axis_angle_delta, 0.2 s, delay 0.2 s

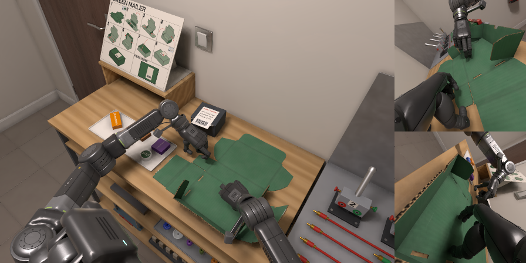R 590 -50 838, 45 0 -89, 12 99 6, 65, tips 12 6 124, 22 86 125, 6 86 125, -9 41 65, -21 39 59. L 652 169 848, 3 -14 -99, -16 98 -14, 26, tips 16 -18 106, 17 -75 107, 7 -44 75, -10 -40 66, -21 -39 59. Base. Camera 142 -248 1686, 53 44 -73, 63 -77 0

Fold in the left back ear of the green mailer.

right position: 0.2 -0.2 -1.3; rotation: -0.24 0.97 0.06 0.7; gripper: 6.2; thumb: 0.4 0.3 0.0; index: 0.1 0.1 0.0; middle: 0.0 0.0 0.0; little: 0.0 0.0 0.0
left position: 0.3 -0.3 -2.8; rotation: 0.01 0.01 -1.00 0.4; thumb: 0.0 0.0 0.0; index: -0.1 0.0 0.0; middle: 0.0 0.0 0.0; ring: 0.0 0.1 0.0; little: 0.0 0.0 0.0
base: 0.0 0.0 0.0
